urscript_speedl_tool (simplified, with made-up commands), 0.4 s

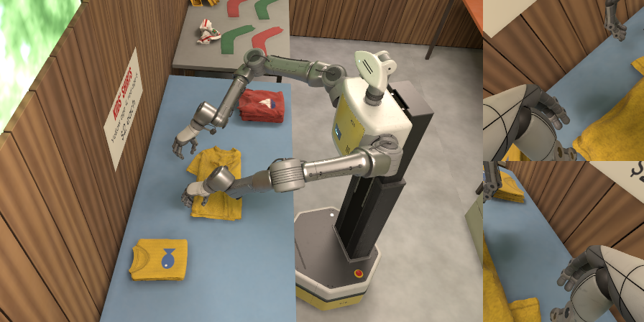R -189 1488 1374, 0 100 0, -89 0 -46, 35, tips 14 25 134, 25 76 135, 7 76 135, -12 77 131. L -124 1490 1103, 0 100 0, 98 0 -20, 38, tips 14 -24 134, 25 -78 135, 7 -78 135, -12 -78 132. Base. Camera 1590, 3 74 67, 100 -4 0

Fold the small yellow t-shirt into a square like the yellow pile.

right: speedl(in_tool([0.021, -0.003, 0.029, -0.01, 0.00, -0.38]), a=5)
right: rq_move(171)
right: set_thumb([-0.001, 0.004, 0.000])
right: set_index([0.000, 0.000, 0.000])
right: set_middle([0.000, 0.000, 0.000])
right: set_ring([0.000, 0.000, 0.000])
left: speedl(in_tool([0.000, 0.000, 0.000, 0.00, 0.00, 0.00]), a=5)
left: rq_move(162)
left: set_thumb([0.000, 0.000, 0.000])
left: set_index([0.000, 0.000, 0.000])
left: set_middle([0.000, 0.000, 0.000])
left: set_ring([0.000, 0.000, 0.000])
set_base([0.000, 0.000, 0.000])
